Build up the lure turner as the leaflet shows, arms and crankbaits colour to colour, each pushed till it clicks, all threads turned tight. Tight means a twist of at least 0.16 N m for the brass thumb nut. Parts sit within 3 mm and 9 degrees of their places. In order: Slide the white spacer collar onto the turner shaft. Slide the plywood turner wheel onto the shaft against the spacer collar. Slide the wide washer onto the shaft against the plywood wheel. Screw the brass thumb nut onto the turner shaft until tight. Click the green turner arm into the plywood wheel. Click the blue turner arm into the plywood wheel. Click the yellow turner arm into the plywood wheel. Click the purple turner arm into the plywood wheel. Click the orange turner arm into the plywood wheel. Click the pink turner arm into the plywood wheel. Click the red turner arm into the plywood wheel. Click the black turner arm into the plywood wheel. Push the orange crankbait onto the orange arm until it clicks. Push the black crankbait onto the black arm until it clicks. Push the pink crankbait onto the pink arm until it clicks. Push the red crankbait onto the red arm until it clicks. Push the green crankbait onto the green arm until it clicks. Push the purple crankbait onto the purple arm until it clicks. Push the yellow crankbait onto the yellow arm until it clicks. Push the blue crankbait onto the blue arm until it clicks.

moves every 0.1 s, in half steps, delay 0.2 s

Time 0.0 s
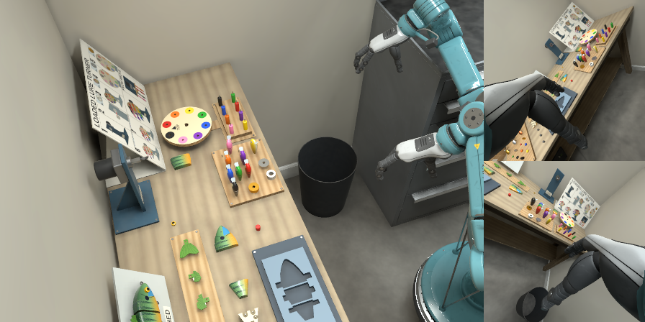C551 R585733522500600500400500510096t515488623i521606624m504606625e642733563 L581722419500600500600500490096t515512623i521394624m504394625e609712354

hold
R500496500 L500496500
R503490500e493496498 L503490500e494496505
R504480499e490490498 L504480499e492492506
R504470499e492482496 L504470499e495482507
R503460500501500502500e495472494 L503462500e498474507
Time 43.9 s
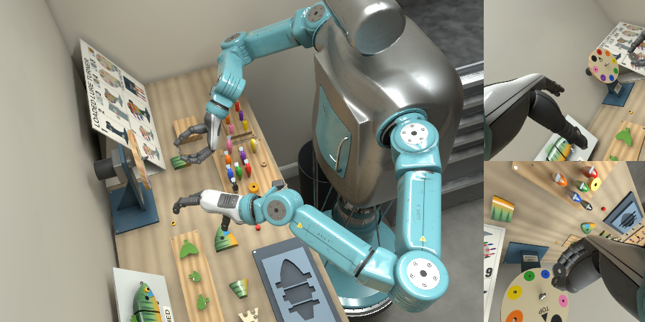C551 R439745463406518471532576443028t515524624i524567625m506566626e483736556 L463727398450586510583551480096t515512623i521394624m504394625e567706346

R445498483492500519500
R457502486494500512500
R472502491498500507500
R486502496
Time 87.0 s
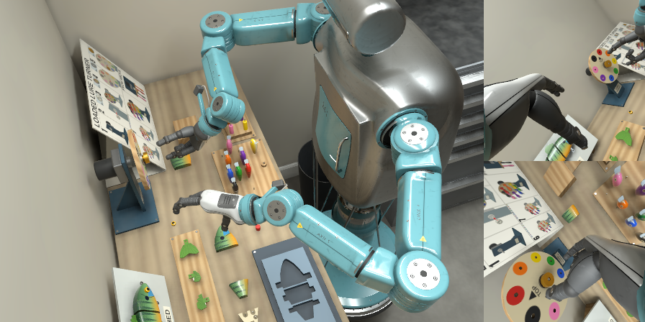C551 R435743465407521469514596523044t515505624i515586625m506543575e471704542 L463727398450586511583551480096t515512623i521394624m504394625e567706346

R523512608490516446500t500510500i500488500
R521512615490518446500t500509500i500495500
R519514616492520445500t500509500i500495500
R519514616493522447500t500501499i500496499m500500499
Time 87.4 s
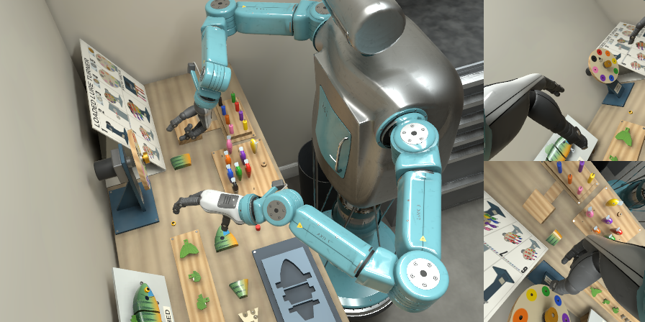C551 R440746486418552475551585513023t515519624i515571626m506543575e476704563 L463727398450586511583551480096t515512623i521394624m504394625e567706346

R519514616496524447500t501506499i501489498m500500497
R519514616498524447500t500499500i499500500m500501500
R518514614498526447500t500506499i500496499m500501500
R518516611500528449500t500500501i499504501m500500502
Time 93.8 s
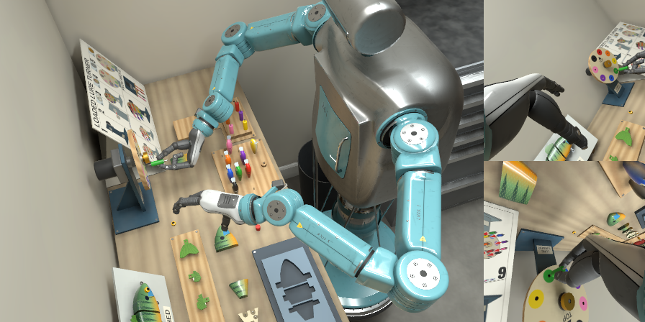C551 R426758465405500470521571433001t515536624i516559625m507544563e484732563 L463727398450586510583551480096t515512623i521394624m504394625e567707346

R490500498
R490500498
R492500496
R492500496
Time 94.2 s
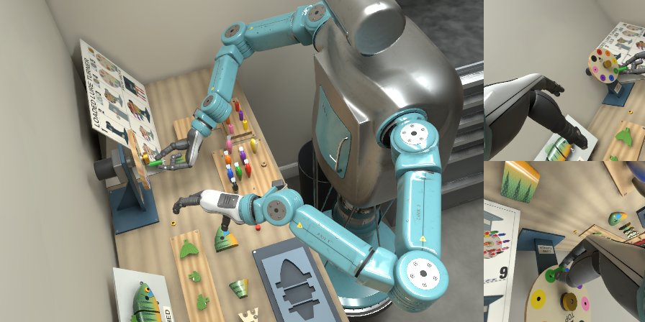C551 R425759465405500470521571433001t515536624i516559625m507544563e483732563 L463727398450586510583551480096t515512623i521394624m504394625e567707346

R490500498
R487500497
R485500497500500500500
R497502500
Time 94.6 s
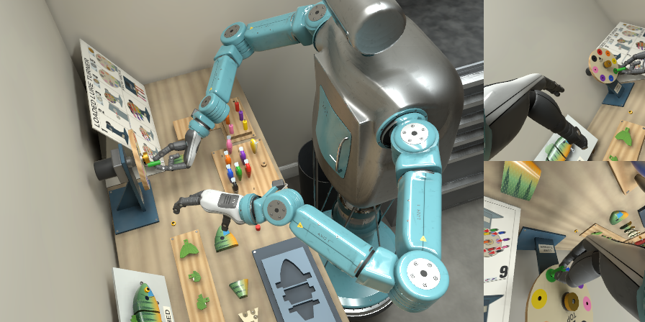C551 R424759465405500470522571433001t515536624i516559625m507544563e483732562 L463727398450586510583551480096t515512623i521394624m504394625e567707346

R498500501
Rt503513495m500501500
hold
R496500501
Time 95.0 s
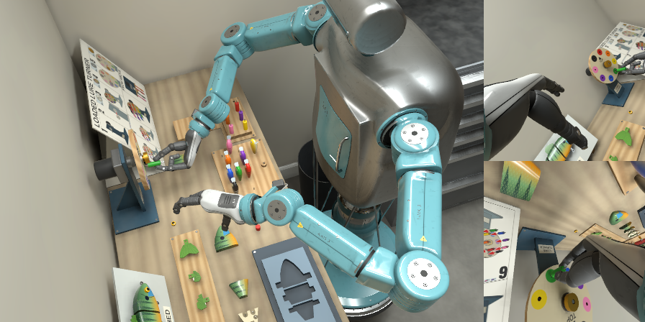C551 R424759465405500470522571433001t515536624i516559625m507544563e483732562 L463727398450586510583551480096t515512623i521394624m504394625e567707346

hold
hold
R498500501
R503500503
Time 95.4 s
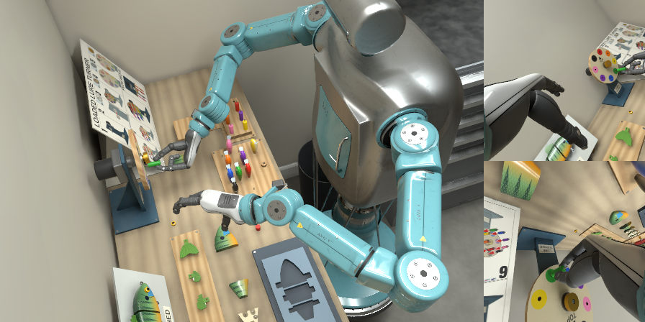C551 R424759465405500470522571433001t515536624i516559625m507545562e483732562 L463727398450586510583551480096t515512623i521394624m504394625e567707346

R505500503
R510500502
hold
R504500502
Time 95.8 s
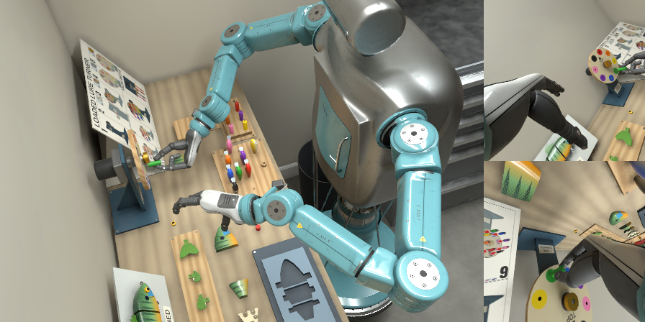C551 R425759465405500470521571433001t515536624i516559625m507545562e483732563 L463727398450586510583551480096t515512623i521394624m504394625e567707346

hold
hold
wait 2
R500498500500496497500
R500498500501492494500
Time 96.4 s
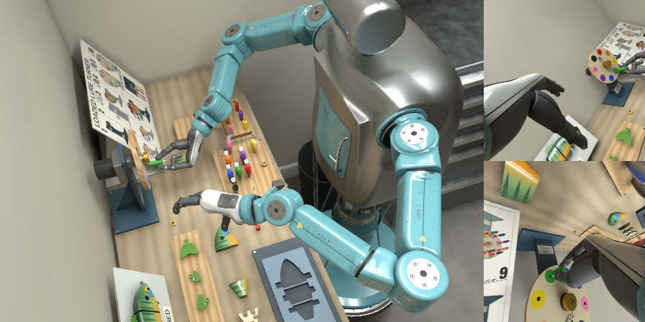C551 R425759466405500470521571433001t515536624i516559625m507545562e484732563 L463727398450586510583551480096t515512623i521394624m504394625e567707346

R498496501502490496500
R497496500502492496500
R494498499
R492500496
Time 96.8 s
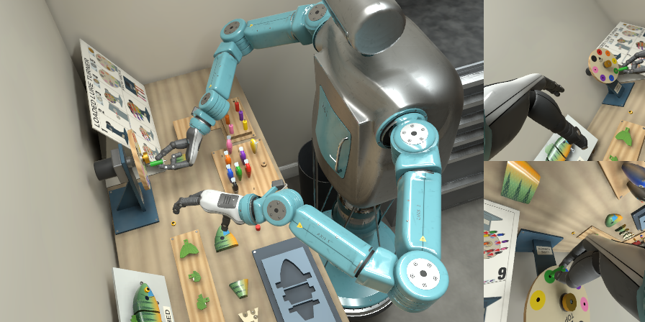C551 R425758465406503465527571435001t515536624i516559625m507545562e483728564 L463727398450586510583551480096t515512623i521394624m504394625e567707346

R492502496
R490500498
R490500498
R492500496
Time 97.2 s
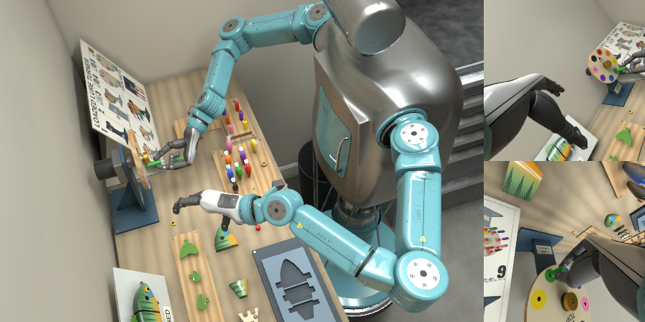C551 R424758465407504464528571435001t515536624i516559625m507545562e482728564 L463727398450586510583551480096t515512623i521394624m504394625e567707346

R492500496
R492498496
hold
hold
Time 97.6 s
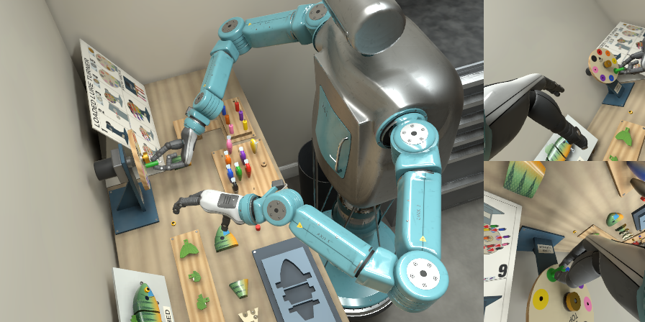C551 R422758464407504464528571435001t515536624i516559625m507545562e481727563 L463727398450586510583551480096t515512623i521394624m504394625e567707346

R493500501
R487500500t504520493i504479491m500500501
R483500498t504525490i505474488
R477500498i505474487
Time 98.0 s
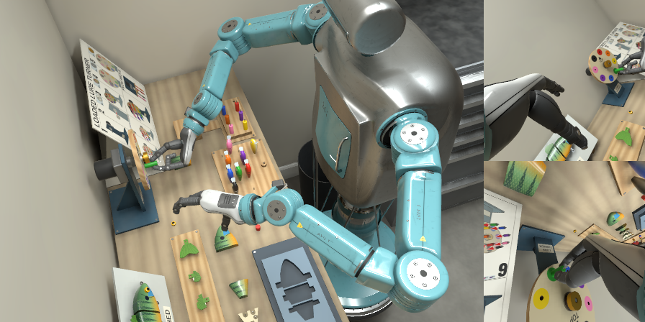C551 R421758464407504464528571435001t515536623i516559625m507545562e481727562 L463727398450586510583551480096t515512623i521394624m504394625e567707346

R473502499
R470500498t503526489i505474488m500500499
hold
R473500499
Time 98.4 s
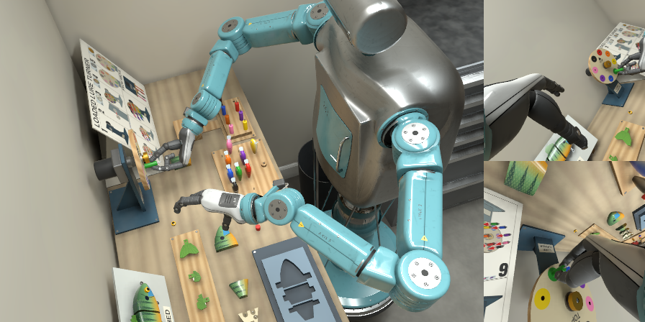C551 R421758464407504463529570435000t515537623i516559625m507545563e481727562 L464727398449586510583552480096t515512623i521394624m504394625e567707346

hold
hold
R490500500t502513495i503486495
R504500502t501500500i500499500
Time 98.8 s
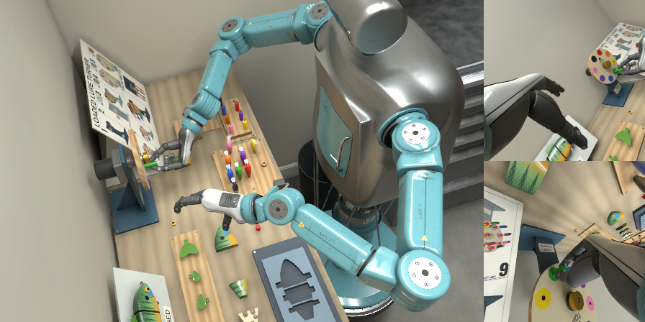C551 R421758464407504463529570435000t514537623i516559625m507545562e481727562 L464727398449586510583552480096t515512623i521394624m504394625e567707346

R507500502t500499500i500501500
R508500504t500499500i499501500
R511500504t500499500i500502500
R513502503t500498500i500502500
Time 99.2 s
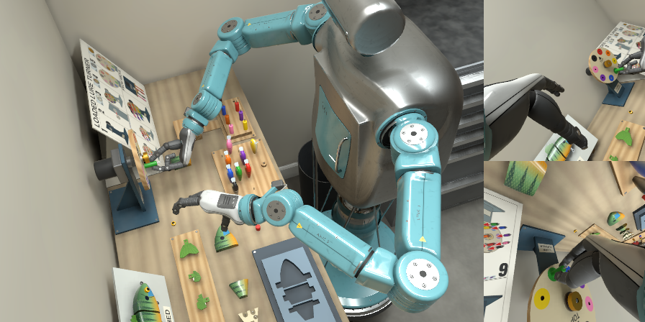C551 R421758464407504464528571435004t515535624i516561625m507545562e481727563 L463727398450586510583551480096t515512623i521394624m504394625e567707345

R521502506t500493500i500505500m500499504
R533498509
R545494515504500492500m500499508
R552488520508500481500m500500505
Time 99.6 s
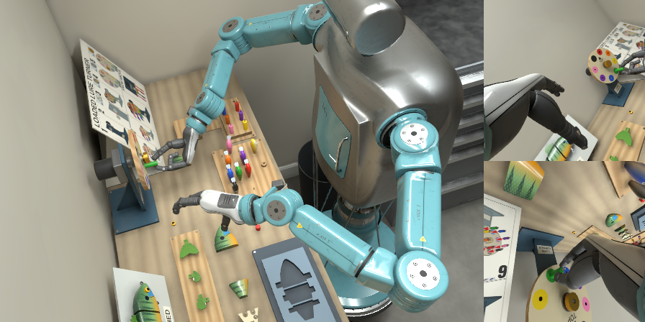C551 R425758465407504464528571435009t514530624i516565625m507544564e483728565 L463727398450586510583551480096t515512623i521394624m504394625e567707346

R550484534513500469500
R544486552517500458500t501499501m499500502
R539490574521500452500m499500502
R536494589522502448500m500500502
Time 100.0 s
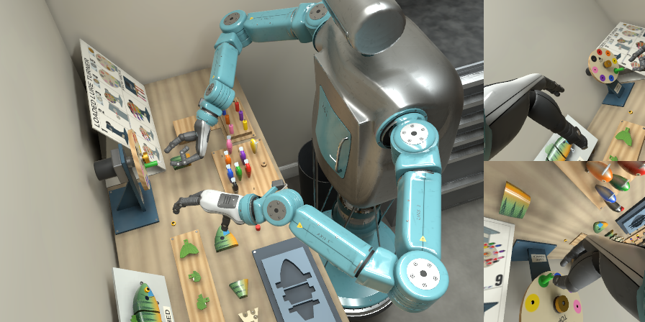C551 R436756471409521465539569440013t514527624i516567625m507544570e483720571 L463727398450586511583551480096t515512623i521394624m504394625e567707345

R534496599521502447500m500500502
R533498602521500447500m500500502
R532500603521498447500m500500502
R532500603523498446500
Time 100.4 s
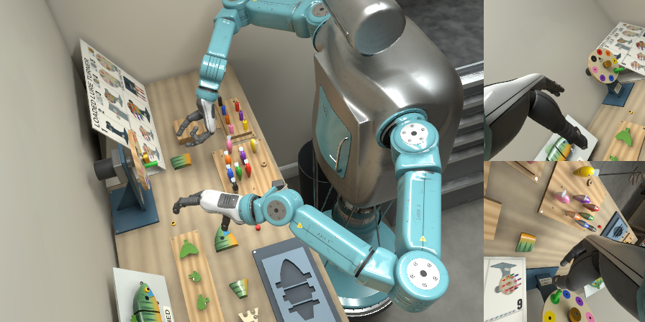C551 R444757490423557472562559449014t515526625i516567625m506544573e487709582 L463727398450586511583551480096t515512623i521394624m504394625e567707345

R532500603523498446500
R530500604521498447500
R529502603520498445500
R531506601521498447500
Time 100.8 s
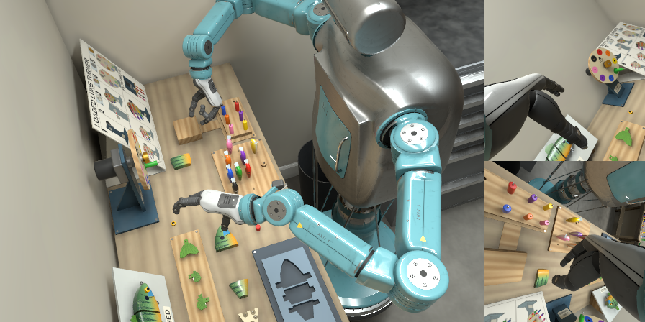C551 R452758512450585482582539458014t515526625i516567625m506544574e492705588 L463727398450586511583551480096t515512623i521394624m504394625e567707345

R533514594521498450500
R532524584519498454500
R532548559514498463500
R529568533511498476500e495514494
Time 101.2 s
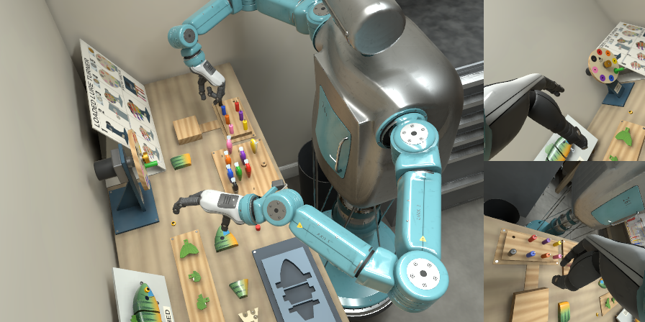C551 R460760532485599494592512463014t515526625i516567625m506544574e494706589 L463727398450586510583551480096t515512623i521394624m504394625e567707345

R520572512507500487500e492514491
R507564502e495518491
R501552502
R500538500
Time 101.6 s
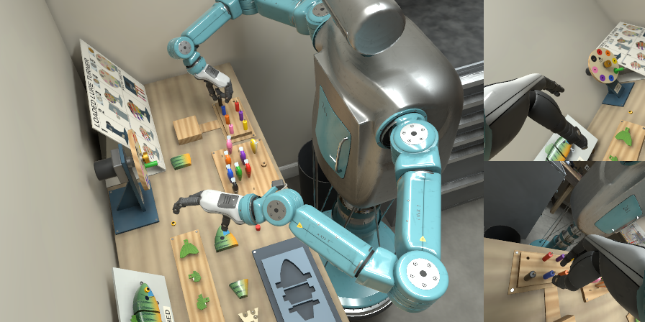C551 R466773539501600500593499464014t515526625i516567625m506544574e493710587 L463727398450586510583551480096t515512623i521394624m504394625e567706345

R500522500
R500510500
hold
hold
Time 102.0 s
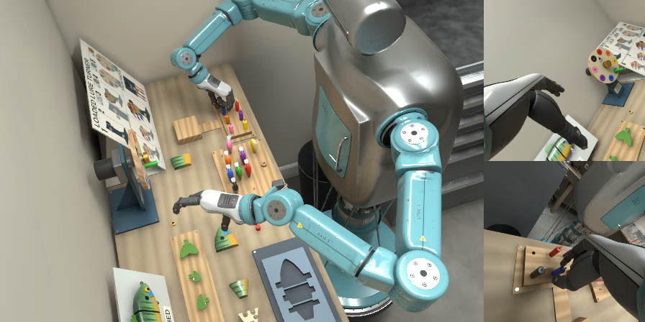C551 R466780539500600500593500464014t515526625i516567625m506544574e492712587 L463727398450586510583551480096t515512623i521394624m504394625e567706346

hold
Rt500504500i500498500
Rt500506500i500495500
Rt500506500
Rt500506500i500495500
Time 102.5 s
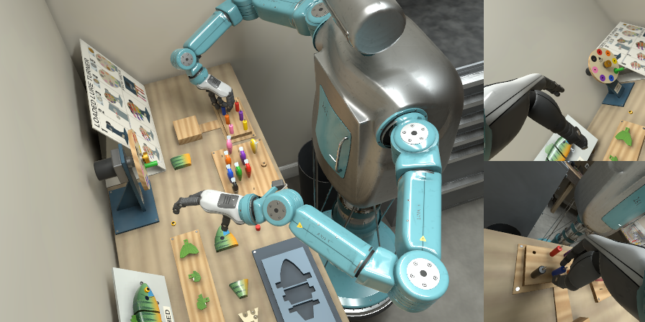C551 R466781539500600500593500464010t515529625i516565626m506544574e492712587 L463727398450586510583551480096t515512623i521394624m504394625e567706346

Rt500505500i500495500
Rt499505500i500495500
Rt500502499i500498499
Rt501507498i501494498m500500499
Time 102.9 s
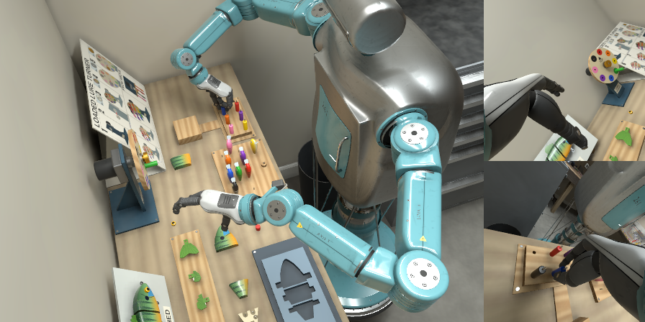C551 R466781539500600500593500464003t515534625i515560626m506544574e492712587 L463727398450586510583551480096t515512623i521394624m504394625e567706346

Rt502512496i502489496m500500497
Rt501515495i502486495
R500498500t501514495m500500497
R500486500t501514495i502486495m500500497
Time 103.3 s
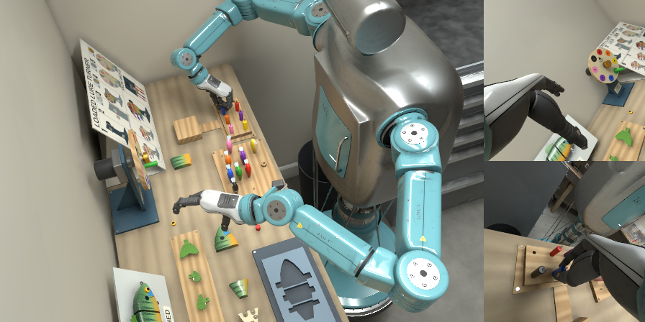C551 R466781539500600500593500464001t515536624i516559625m506544572e492712587 L463727398450586510583551480096t515512623i521394624m504394625e567706346

R499470498500500503500m500500497
R496454498496500511500m500500497
R492444496492502522500
R489438493490502532500m500500497
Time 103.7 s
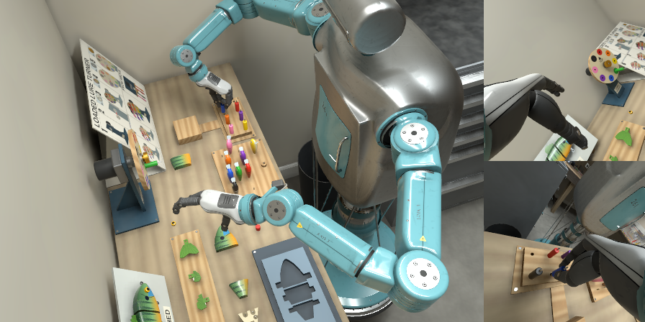C551 R465775539497600499593502464000t515536624i516559625m506544568e494710588 L463727398450586510583551480096t515512623i521394624m504394625e567706346

R486438486487504538500
R481448461484504544500
R477460436482504548500m500500497
R474476411482502551500
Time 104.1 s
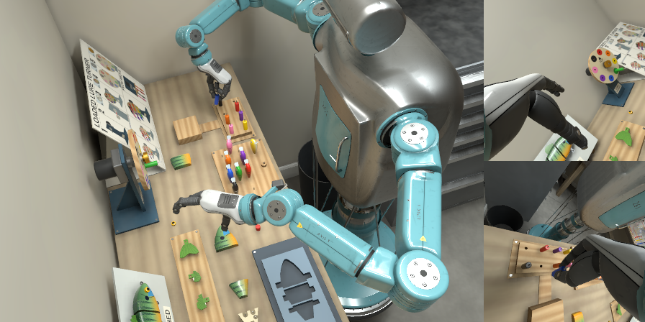C551 R461763534470595491589524461000t515536624i516559625m507544566e501705595 L463727398450586510583551480096t515512623i521394624m504394625e567706346

R472488392482502551500
R471496382481502549500e465508469
R471500379482504548500e456512461
R471502379482502548500
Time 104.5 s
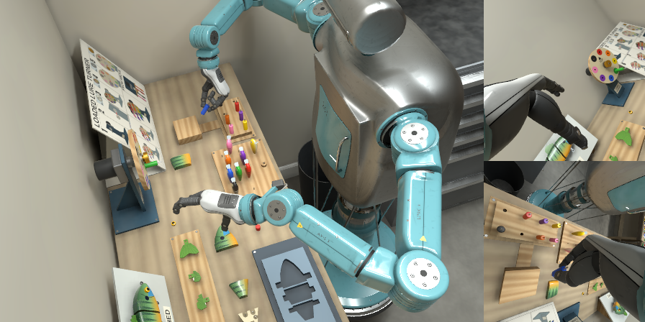C551 R454759513439577481575549455000t515536624i516559625m507544563e497705592 L463727398450586510583551480096t515512623i521394624m504394625e567706346

R470502377479502548500
R470502377479502548500
R470502377479500548500
R471504385481500546500
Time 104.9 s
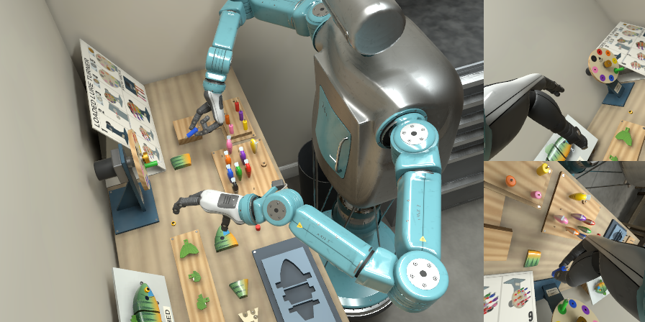C551 R447757488417549474554564446000t515536624i516559625m507544563e487712580 L463727398450586510583551480096t515512623i521394624m504394625e567707345

R470506393483502542500
R467508408486502537500
R464508421488502533500
R462510438491500528500
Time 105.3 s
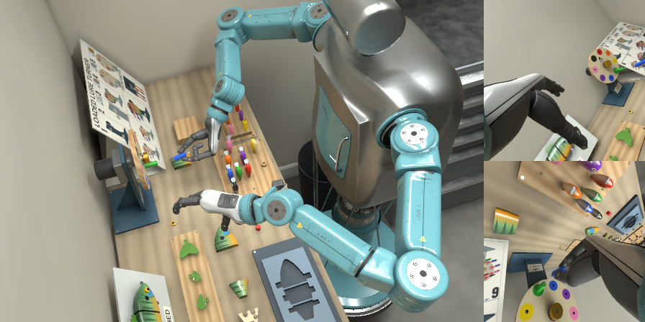C551 R440757465406518470534570437000t515536624i516559625m507544563e480724563 L463727398450586510583551480096t515512623i521394624m504394625e567707345

R462512453494500521500
R465514472496500514500
R470512485498502507500
R479508494498502504500
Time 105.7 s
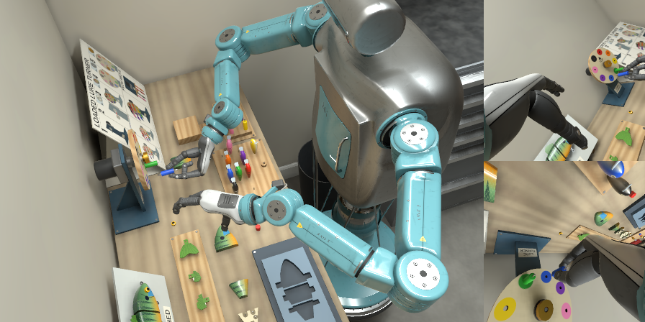C551 R433758454405502470523571433000t515536624i516559625m507544563e480731554 L463727398450586510583551480096t515512623i521394624m504394625e567707345

R490504498
hold
hold
R498502501
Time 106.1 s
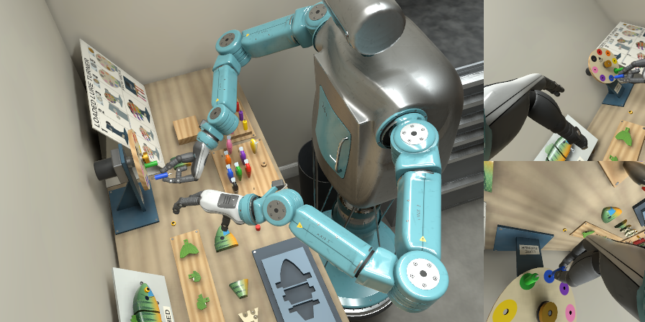C551 R430759454405500470521571432000t515536624i516559625m507544563e480732552 L463727398450586510583551480096t515512623i521394624m504394625e567707346

R496500501502498499500
R490500500502498496500
R489500499500498497500
R490500498
R490500498
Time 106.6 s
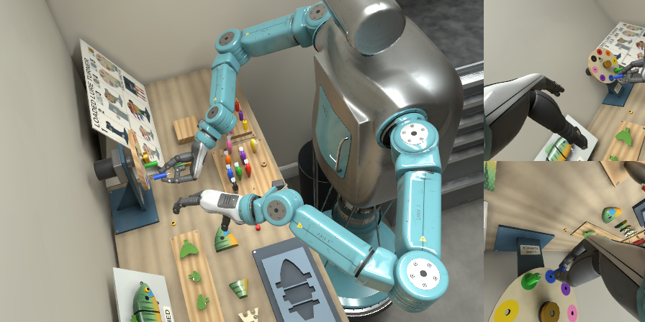C551 R429759453405502469523571433000t515536624i516559625m507544563e479730553 L463727398450586510583551480096t515512623i521394624m504394625e567707346

R490500498
R492500496
R490500498
R486500499
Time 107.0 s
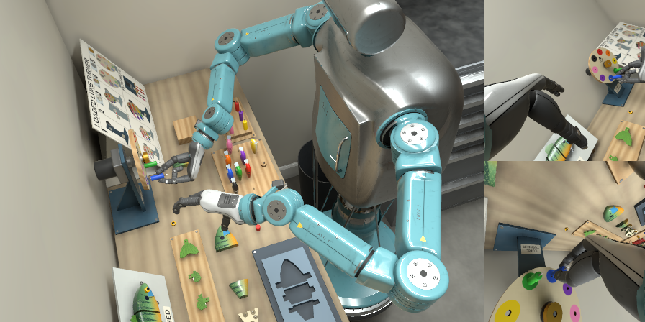C551 R427759453405502469523571433000t515536624i516559625m507544563e479730552 L463727398450586510583551480096t515512623i521394624m504394625e567707346

R483500498
R499502498500500500500
R498500501
hold
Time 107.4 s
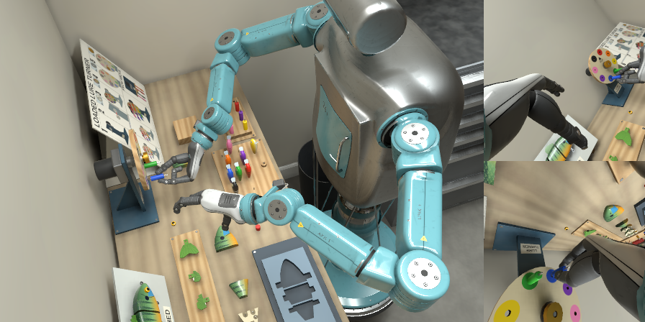C551 R427759453405502468523570433000t515536624i516559625m507544563e479730552 L464727398450586510583552480096t515512623i521394624m504394625e567707346

hold
hold
hold
R500500503
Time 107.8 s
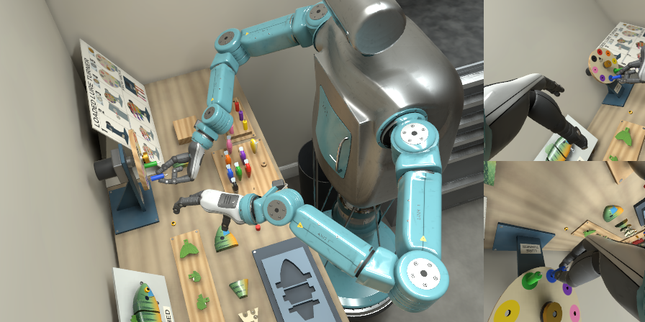C551 R427759453405502468524570433000t515536624i516559625m507544563e479730552 L463727398450586510583551480096t515512623i521394624m504394625e567707345

R504500505
R507502502
R510502502
hold
hold
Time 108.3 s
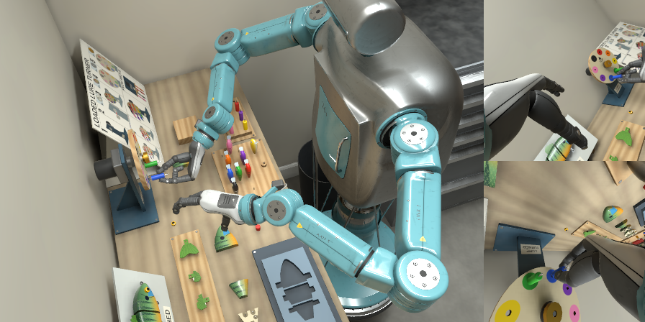C551 R428759453405502469523570433000t515536624i516559625m507544563e479731553 L463727398450586510583551480096t515512623i521394624m504394625e567707346

hold
R500498500502500499500
R502494499502500496500
R500494497502500496500
